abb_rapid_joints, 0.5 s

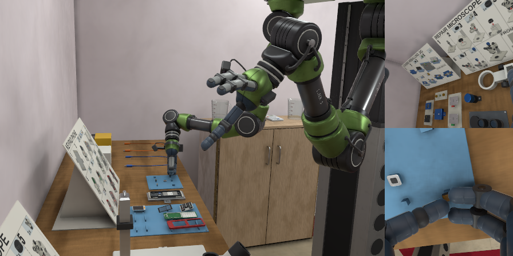R joints 52 10 82 42 -109 72, 398 -500 13, 3 7 -100, -44 -90 -7, 0, tips 0 -8 129, 12 8 131, -12 6 130. L joints 16 29 116 20 -112 30, 703 348 432, 90 24 -37, -19 -55 -81, 126, tips 0 75 145, 12 -74 147, -12 -74 147. Torso joints 720. Base. Camera 1049 942 557, -45 -87 -21, -89 45 3
T_ROB_R: MoveAbsJ [52.2,10.0,82.4,41.6,-109.5,72.1], vmax, fine, tool0;
T_ROB_R: g_MoveTo 0.0;
T_ROB_R: Set_thumb [0.0,-8.2,129.1];
T_ROB_R: Set_index [11.5,8.3,131.0];
T_ROB_R: Set_middle [-11.5,5.8,130.1];
T_ROB_L: MoveAbsJ [15.8,29.3,116.1,20.3,-112.2,30.2], vmax, fine, tool0;
T_ROB_L: g_MoveTo 126.1;
T_ROB_L: Set_thumb [0.0,75.2,145.4];
T_ROB_L: Set_index [11.5,-74.1,146.5];
T_ROB_L: Set_middle [-11.5,-74.1,146.5];
Set_torso [719.8];
Set_base [0.0,0.0,0.0];

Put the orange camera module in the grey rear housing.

T_ROB_R: MoveAbsJ [44.8,8.1,89.6,44.1,-107.6,82.4], vmax, fine, tool0;
T_ROB_R: Set_thumb [0.0,-6.4,128.8];
T_ROB_R: Set_index [11.5,6.0,129.7];
T_ROB_R: Set_middle [-11.5,6.0,130.0];
T_ROB_L: MoveAbsJ [15.8,29.3,116.0,20.3,-112.1,30.2], vmax, fine, tool0;
Set_base [-0.1,0.0,0.0];
